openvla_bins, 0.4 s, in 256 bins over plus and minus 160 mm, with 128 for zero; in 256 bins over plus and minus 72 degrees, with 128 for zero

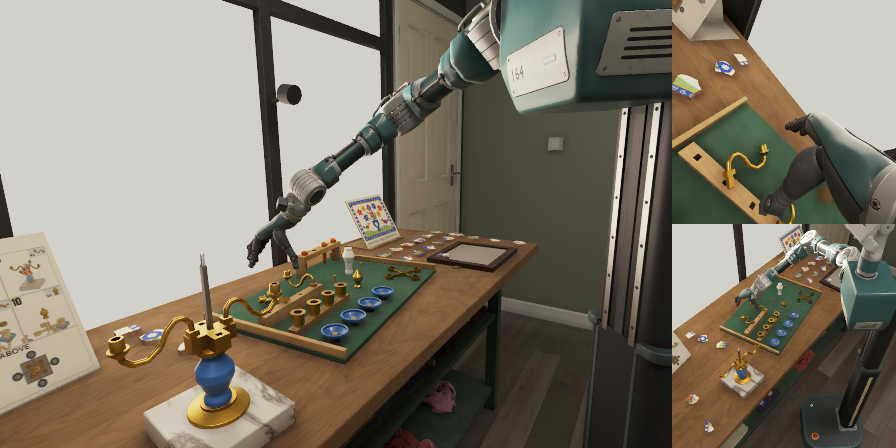R -163 104 952, 5 98 18, -94 -2 33, 96, tips 15 -18 120, 21 108 123, 4 112 122, -13 113 118, -28 109 99. Base. Camera 399, -4 -98 -19

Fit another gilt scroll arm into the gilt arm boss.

128 128 128 128 128 128 255 128 128 128 128 128 128 128 128 128 128 128 128 128 128 128 139 139 112
